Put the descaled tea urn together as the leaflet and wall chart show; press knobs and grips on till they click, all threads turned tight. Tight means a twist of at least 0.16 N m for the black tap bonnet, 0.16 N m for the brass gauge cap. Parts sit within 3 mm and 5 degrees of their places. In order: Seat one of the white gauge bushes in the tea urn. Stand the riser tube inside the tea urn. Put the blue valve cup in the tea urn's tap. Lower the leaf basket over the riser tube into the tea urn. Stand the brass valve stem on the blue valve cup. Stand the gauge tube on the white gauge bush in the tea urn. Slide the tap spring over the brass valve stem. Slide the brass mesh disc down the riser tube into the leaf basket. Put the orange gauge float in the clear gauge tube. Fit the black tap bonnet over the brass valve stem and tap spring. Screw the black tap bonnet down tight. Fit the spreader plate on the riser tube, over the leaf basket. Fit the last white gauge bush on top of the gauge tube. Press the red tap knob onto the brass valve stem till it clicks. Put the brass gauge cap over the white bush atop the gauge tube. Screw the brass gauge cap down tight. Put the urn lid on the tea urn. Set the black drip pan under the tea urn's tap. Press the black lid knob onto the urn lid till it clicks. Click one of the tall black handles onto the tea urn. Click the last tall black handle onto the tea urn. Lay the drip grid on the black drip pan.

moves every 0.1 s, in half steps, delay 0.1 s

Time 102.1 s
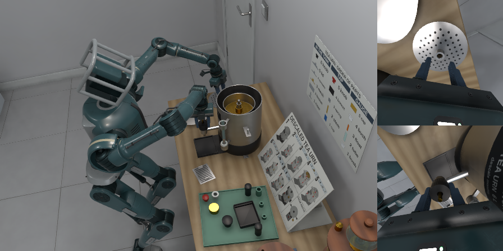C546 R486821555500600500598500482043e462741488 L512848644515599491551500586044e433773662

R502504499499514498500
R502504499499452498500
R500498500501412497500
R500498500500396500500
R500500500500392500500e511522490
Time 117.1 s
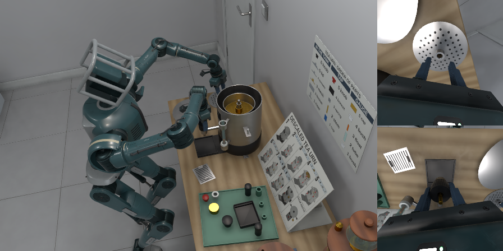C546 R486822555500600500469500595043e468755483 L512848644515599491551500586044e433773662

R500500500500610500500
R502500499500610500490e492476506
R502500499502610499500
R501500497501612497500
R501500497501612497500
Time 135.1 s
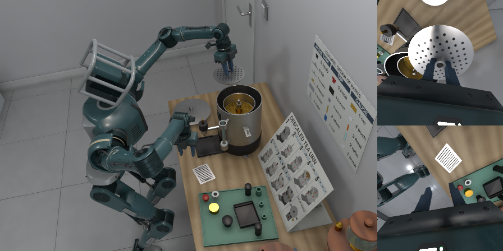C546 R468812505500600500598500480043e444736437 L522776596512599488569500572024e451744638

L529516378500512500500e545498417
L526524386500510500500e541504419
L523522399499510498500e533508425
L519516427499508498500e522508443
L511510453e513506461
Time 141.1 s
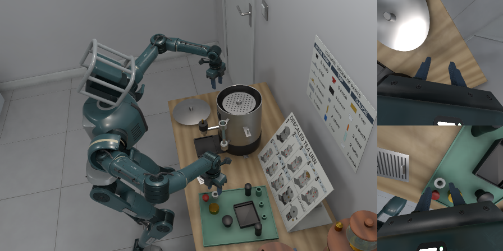C546 R495846477500600500576500435043e448761427 L506829639500600500566500575044e435767660

R500532500
R501532502
R500530500e503524496
R500524500e503528496
hold
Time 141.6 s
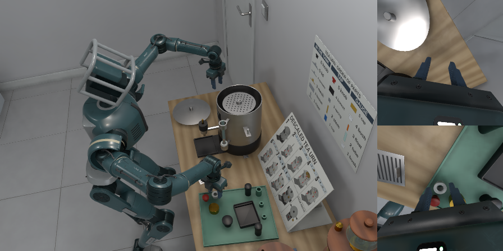C546 R495854477500600500576500435043e449766427 L506829639500600500566500575044e435767660

R500504500
hold
R500500500500500500474
hold
hold
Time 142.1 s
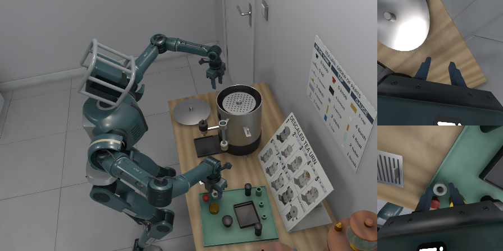C546 R495854477500600500576500435037e449766427 L506829639500600500566500575044e435767660

hold
hold
hold
hold
hold
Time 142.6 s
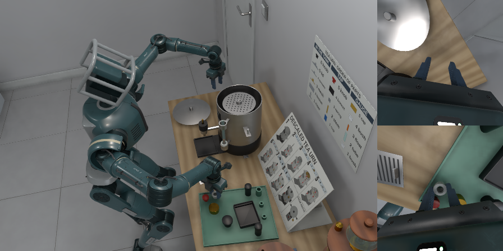C546 R495854477500600500576500435030e449766427 L506829639500600500566500575044e435767660

R500488500
R500474500
R501452506
R503434516502500499500
R508418536508500494500
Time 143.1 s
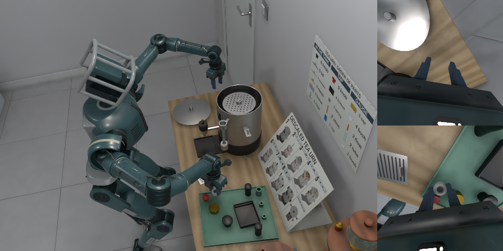C546 R495845479500600500576500435030e448763426 L506829639500600500566500575044e435767660

R512406554515500489500
R514400567517500485500
R516400572519500484500e496462511
R517400574519500484500e501462517
R517400574519500484500e503464521
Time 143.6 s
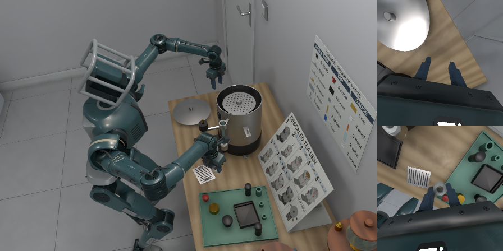C546 R499819495513598515576500435030e447754428 L506829639500600500566500575044e435767660

R517402574517500485500
R515404575517500485500
R515400575519500484500
R516402572519500484500
R515412566516500488500
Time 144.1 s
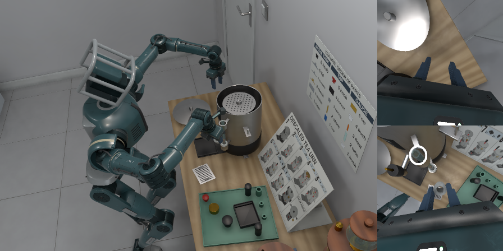C546 R503793515526592531576500435030e448746435 L506829639500600500566500575044e435767660

R514422558515500489500e505470529
R509444542511500490500
R506464526506500493500
R503484512
R502494504502500499500
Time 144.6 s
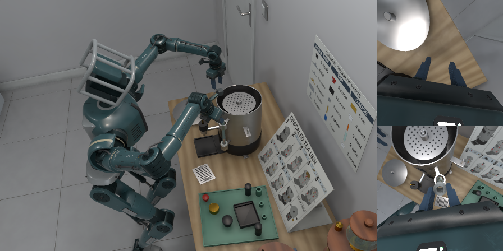C546 R506780524532587537576500435030e449741440 L506829639500600500566500575044e435767660

hold
hold
R504510505
R509516509499498498500
R510520513501498497500
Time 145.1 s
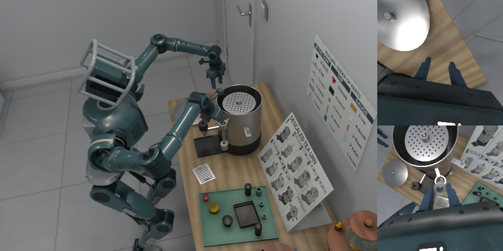C546 R506781525532587538576500435030e449741440 L506829639500600500566500575044e435767660

R510518511
R505516506
R502512504
R501510502
R500508500
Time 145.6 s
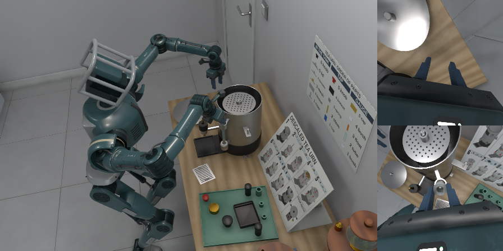C546 R508785527533586539577499436030e451743441 L506829639500600500566500575044e435767660

R501506502
R503504501
R504502503
R504502503498500501500
R504500505490500507500
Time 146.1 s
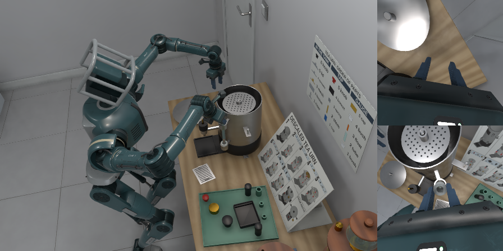C546 R508786528533586538577499436030e452743442 L506829639500600500566500575044e435767660

R504500505481500516500
R503500507473500522500
R503502507470500525500
R504504505470502525500
R505506502470502525500 L500500500
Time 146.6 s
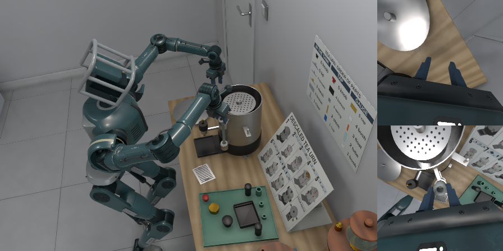C546 R509787529515597517577500436030e458740458 L506829639500600500566500575044e435767660

R504506503471500523500
R502506504475500518500
R501504502485500511500
hold
hold
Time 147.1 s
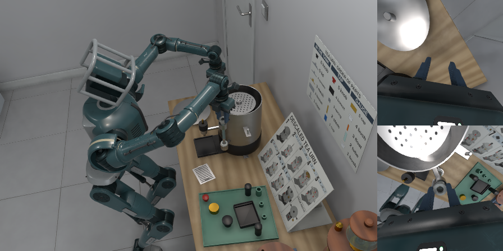C546 R510788530501600500577499436030e461740472 L506829639500600500566500575044e435767660

hold
R500504500
R499508498
R499512498
R499512498
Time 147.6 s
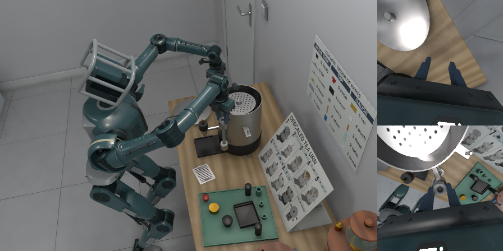C546 R510789529502600501577499436030e461740471 L506829639500600500566500575044e435767660

R500514500
R500512500
R500512500500500500513
R500508500
hold
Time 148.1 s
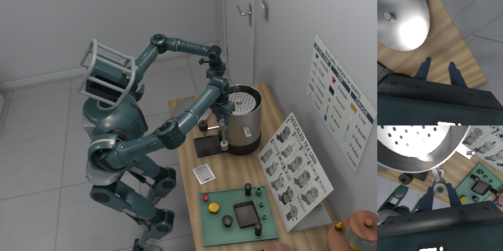C546 R510792529502600501577499436042e462742471 L506829639500600500566500575044e435767660

hold
hold
hold
R500486500
R498472496
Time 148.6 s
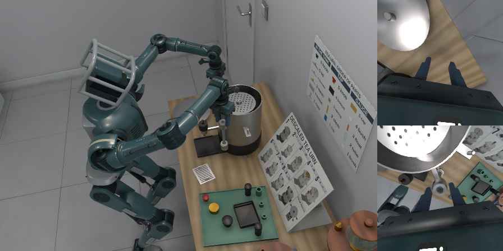C546 R510792529502600501577499436043e462742471 L506829639500600500566500575044e435767660

R488472475500502500497
R474486446500504500500e479478446
R464516420500506500500e475490414
R458548407499508503500e472508398
R457572408499508503500
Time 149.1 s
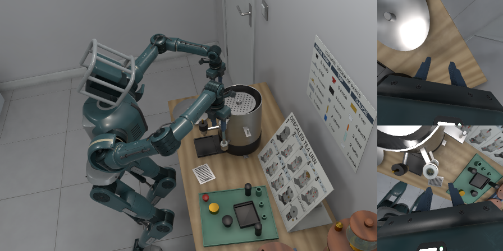C546 R503792514501600500574499433040e456739455 L506829639500600500566500575044e435767660

R458580411501508502500
R461586417500506500500
R465592421500506500500
R466598428499508503500
R468602431499508503500
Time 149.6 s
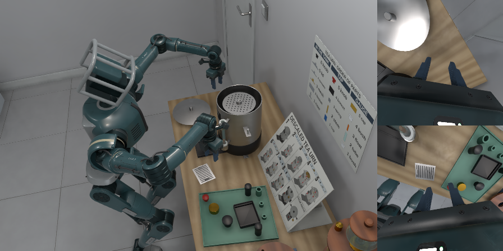C546 R494813495501600500570499429040e450747436 L506829639500600500566500575044e435767660

R469604435500508500500e472542449
R472602436500508500500e472540454
R473594442500506500500e475540461
R475584448500506500500
R482562462
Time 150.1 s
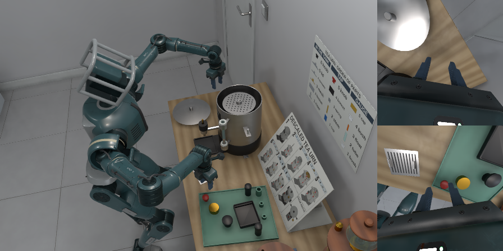C546 R485841477500600500565500424040e442760421 L506829639500600500566500575044e435767660

R488538475498502501500
R497516488
hold
hold
hold
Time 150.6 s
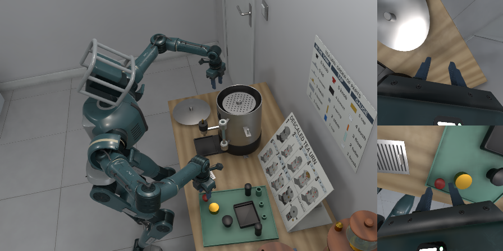C546 R484846474500600500564500423040e440763419 L506829639500600500566500575044e435767660

R500506500
R500514500
R500522500
R501526502
R501526502e504524498
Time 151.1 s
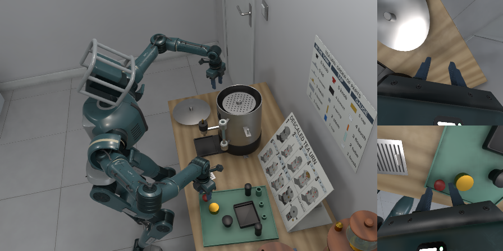C546 R484850474500600500564500423040e441764420 L506829639500600500566500575044e435767660

R500524500e500524496
R499522498
R500516500
hold
R501502502
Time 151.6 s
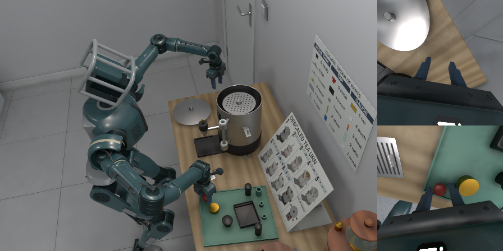C546 R483855474500600499564500423040e442768420 L506829639500600500566500575044e435767660

R500500500502502499475
R500500500
hold
hold
hold
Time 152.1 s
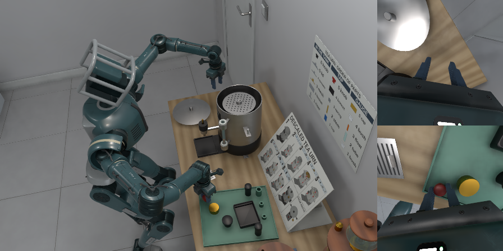C546 R484855474500600500563500423028e442768420 L506829639500600500566500575044e435767660

hold
R500488500
R501472502
R501452511
R500436524498498501500
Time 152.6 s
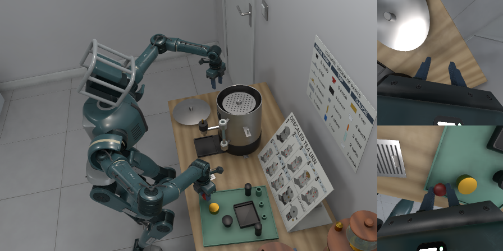C546 R484851474501600500563500423028e441767419 L506829639500600500566500575044e435767660

R501422548498496501500
R501414572501494502500
R501416586501494502500e539454550
R501418592500494500500e542450560
R502422594500494500500e540452565
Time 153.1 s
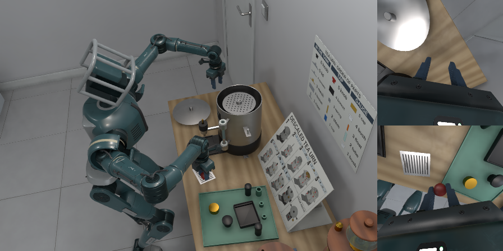C546 R484828493500600500567500426028e448755429 L506829639500600500566500575044e435767660

R503424596500492500500
R503428600500492500500
R503434605502494499500
R503446609502494499500
R504454611500494500500
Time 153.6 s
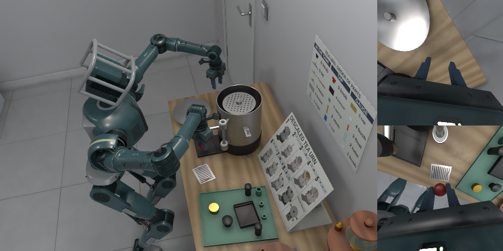C546 R485810520500600500571500430028e458746450 L506829639500600500566500575044e435767660

R502462616500494500500e526478607
R502468616502494499500e518480609
R503474609502494499500
R503478596502494499500
R502484570
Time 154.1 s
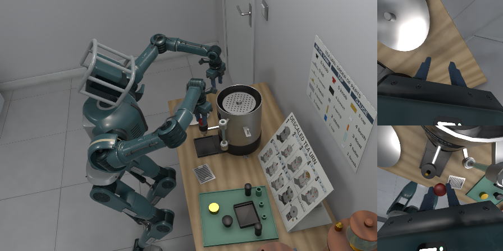C546 R486802546500600500575500433028e462742473 L506829639500600500566500575044e435767660

R501490544500498500500
R502496519
hold
hold
R499500498
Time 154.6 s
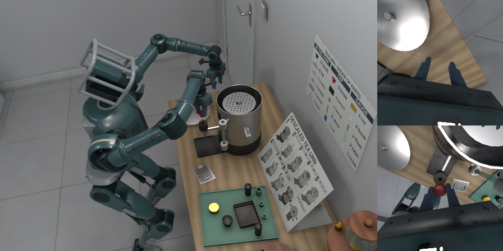C546 R486800555500600500576500435028e463742483 L506829639500600500566500575044e435767660

hold
R500504500
R501510502
R501512502
R500512500
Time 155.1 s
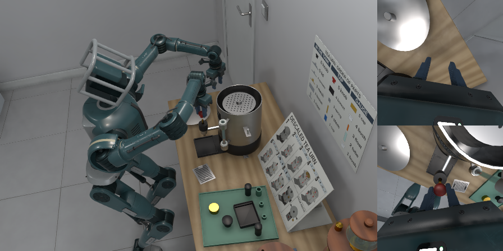C546 R486802555500600500576500435028e463743483 L506829639500600500566500575044e435767660

R500512500
R502512499
R500512500
R500512500
R500512500
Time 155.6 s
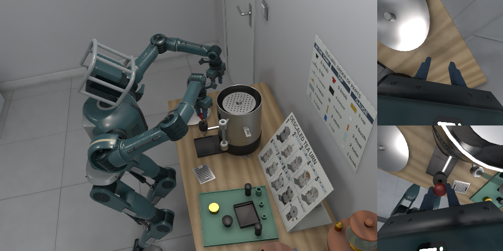C546 R486805555500600500576500434028e464744483 L506829639500600500566500575044e435767660

R500512500
R500512500
R500512500
R500510500
R500510500
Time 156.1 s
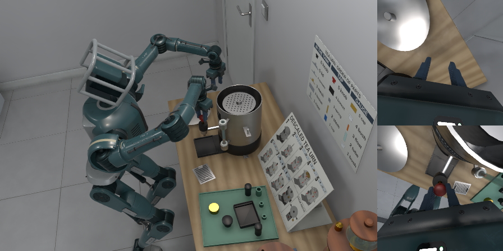C546 R486808555500600500576500435028e464746483 L506829639500600500566500575044e435767660

R500512500
R500510500
hold
R500500500500500500500
hold
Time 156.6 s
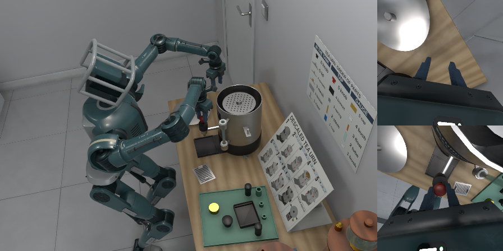C546 R486809555500600500576500435028e464746483 L506829639500600500566500575044e435767660

hold
hold
hold
hold
R500504500
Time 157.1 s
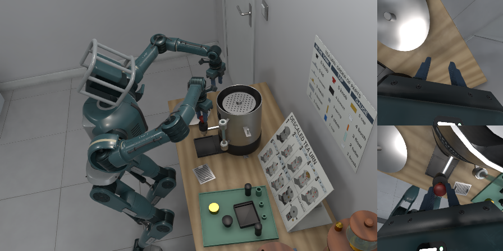C546 R486809555500600500576500435028e464746483 L506829639500600500566500575044e435767660

R500508500
R500512500
R500516500
R500522500
R500526500
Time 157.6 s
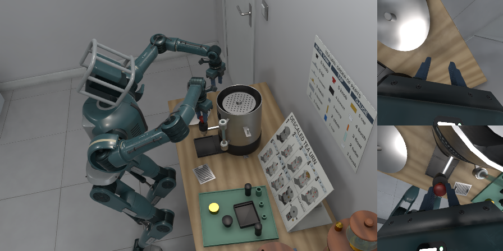C546 R486810555501600501575500434028e465746483 L506828639500600500566500575044e435767660

R500530500
R502534499
R503502501500500500500
R502502499
hold
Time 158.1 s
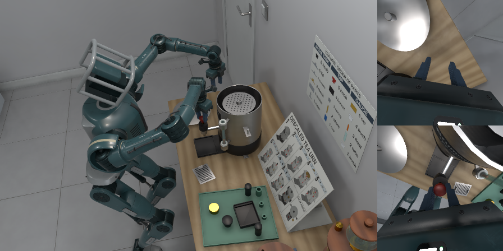C546 R486809555501600501575500434028e465746483 L506829639500600500566500575044e435767660

hold
hold
hold
R500502500
R500500500
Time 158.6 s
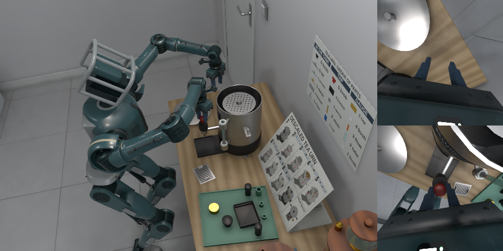C546 R486810555501600501575500434028e465746483 L506829639500600500566500575044e435767660

R500498500
hold
hold
hold
R500496500
